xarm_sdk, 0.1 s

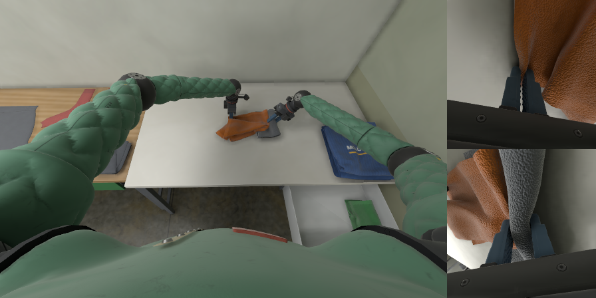R 821 -280 860, 0 57 -82, 0 -82 -57, 23. L 880 -49 837, -5 1 -100, -100 1 5, 5. Base. Head 0 58. Camera 137 -6 1674, 52 0 -85, 0 -100 0
right.set_servo_cartesian([820.7, -280.1, 860.2, -145.0, 0.2, 0.0])
right.set_gripper_position(179)
left.set_servo_cartesian([880.2, -49.0, 836.7, 177.3, 0.3, -90.3])
left.set_gripper_position(39)
base.move(0.0, 0.0, 0.0)
head.move(0.0, 58.0)

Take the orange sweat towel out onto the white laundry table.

right.set_servo_cartesian([820.9, -279.8, 860.2, -145.0, 0.2, 0.0])
right.set_gripper_position(178)
left.set_servo_cartesian([880.8, -27.6, 851.4, 179.0, 0.1, -89.8])
left.set_gripper_position(47)
base.move(-0.1, -0.1, 0.0)
head.move(0.1, 58.0)
